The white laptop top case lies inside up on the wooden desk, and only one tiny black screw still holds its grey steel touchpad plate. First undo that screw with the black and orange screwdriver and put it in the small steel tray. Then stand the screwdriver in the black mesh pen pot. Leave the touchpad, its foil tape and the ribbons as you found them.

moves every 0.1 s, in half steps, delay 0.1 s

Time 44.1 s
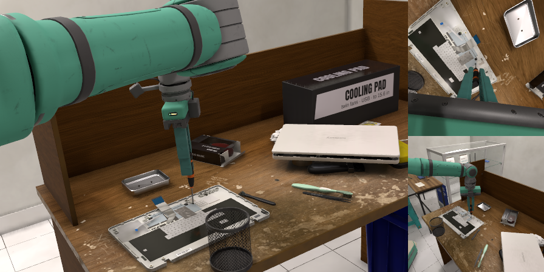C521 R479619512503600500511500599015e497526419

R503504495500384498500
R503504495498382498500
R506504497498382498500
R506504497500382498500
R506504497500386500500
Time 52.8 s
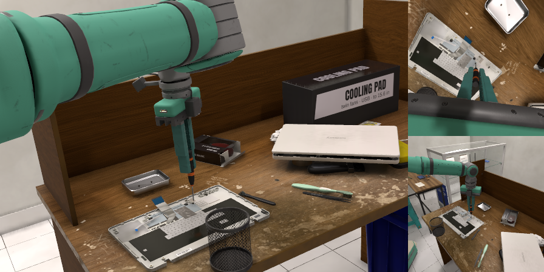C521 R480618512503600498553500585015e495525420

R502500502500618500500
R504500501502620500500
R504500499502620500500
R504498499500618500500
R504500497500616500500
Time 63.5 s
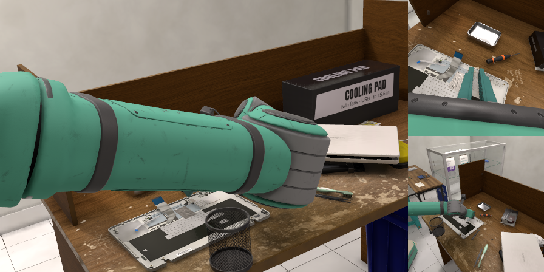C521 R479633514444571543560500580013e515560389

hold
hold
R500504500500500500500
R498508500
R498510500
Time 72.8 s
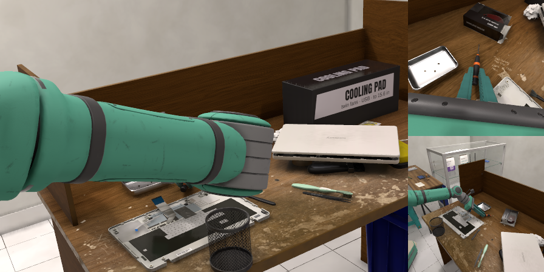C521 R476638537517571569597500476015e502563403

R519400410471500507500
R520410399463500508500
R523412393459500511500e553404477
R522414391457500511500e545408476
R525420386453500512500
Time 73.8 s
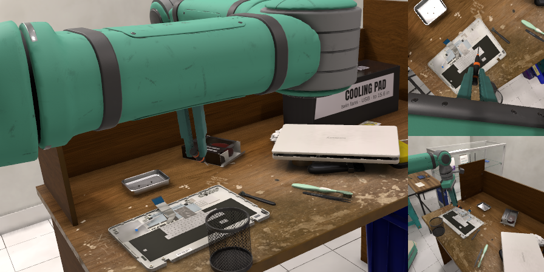C521 R488596482502600509597500476015e526525388

R531470371459500511500
R528490380469500507500e528468447
R525502394475500506500e524468449
R520504413481500505500e519472456
R511504447e510480474
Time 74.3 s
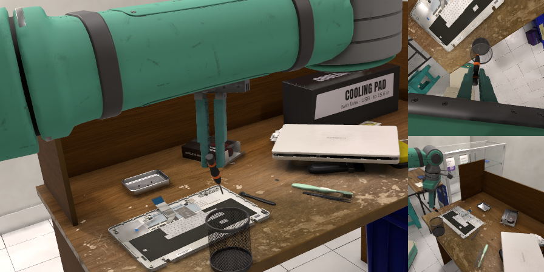C521 R496590450494597477597500476015e533517376

R505500481496500501500
hold
hold
R499530504500500500490
R500562510
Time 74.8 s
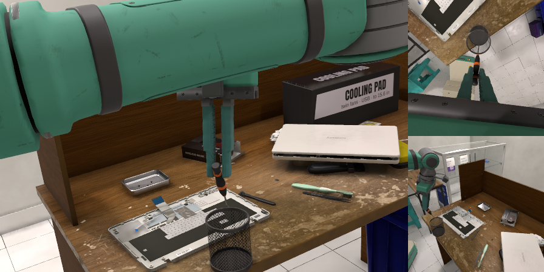C521 R497590443493596472597500476015e534514372

R503576518
R505572519
R506566521
R503558520
R505548515
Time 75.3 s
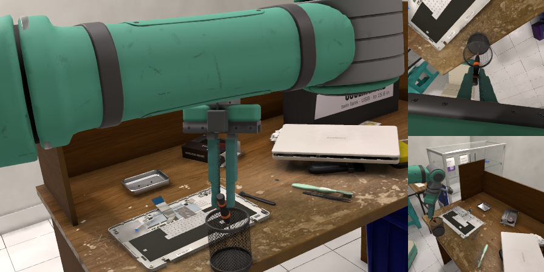C521 R498608448493596472597500476015e532524377

R504536512
R501528508
R501520506
hold
R500502502500500500512
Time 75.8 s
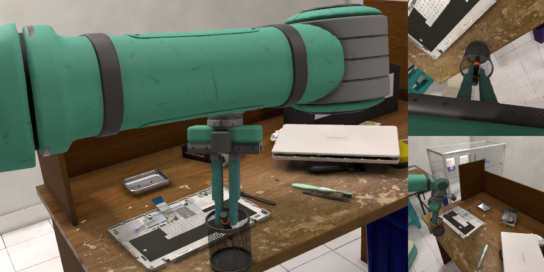C521 R499618451493596472597500476015e530529380

hold
hold
hold
hold
hold
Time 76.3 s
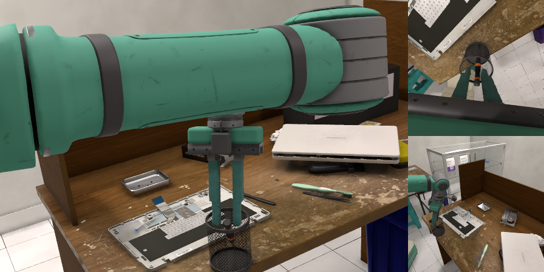C521 R499618451493596472597500476027e530529380

R504466510
R505434517
R503422518506500499500
R502428514515500495540e514464475
R503436508531500491540
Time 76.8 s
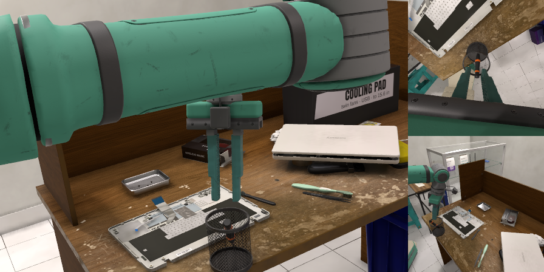C521 R500605454494597475597500476029e530523380

R503442504545500488526
R500440502551500487500
R498444500549500490500
R498464500532500495500
R500488500
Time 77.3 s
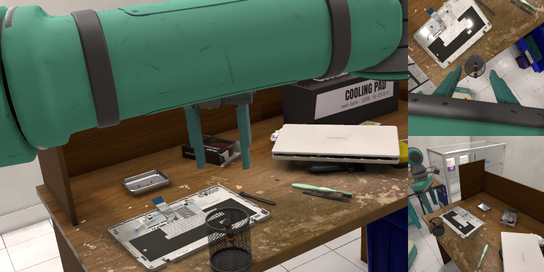C521 R500591455504599512597499476070e539515359

hold
hold
R500500500
hold
hold
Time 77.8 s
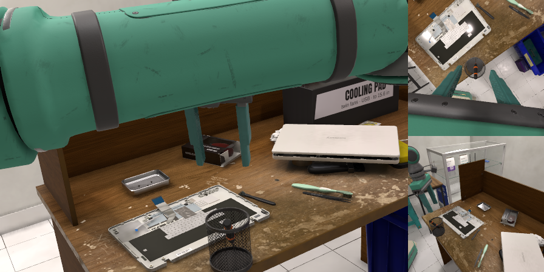C521 R500589455504598517597500475070e539515356

R500500500
hold
hold
hold
hold
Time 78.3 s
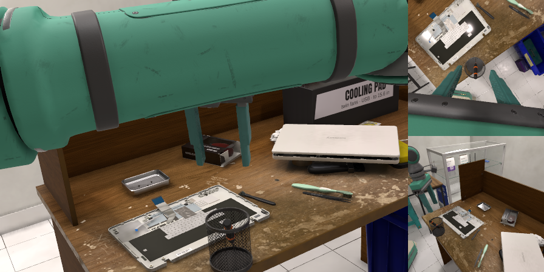C521 R500589455504599517597500475070e539515356

done
